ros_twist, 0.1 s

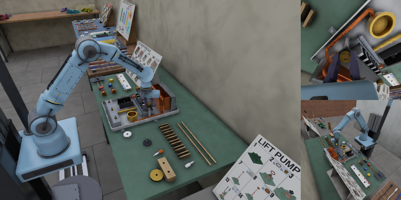R 604 35 105, 0 0 -100, -88 47 0, 25. Base. Camera 284 -844 772, 30 77 -57, 92 -38 -3

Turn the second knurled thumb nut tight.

twist: {linear: {x: 0.021, y: 0.017, z: 0.000}, angular: {x: -0.03, y: 0.04, z: -2.15}}
gripper: {position: 0.000}
cmd_vel: {linear: {x: 0.000, y: 0.000}, angular: {z: 0.00}}
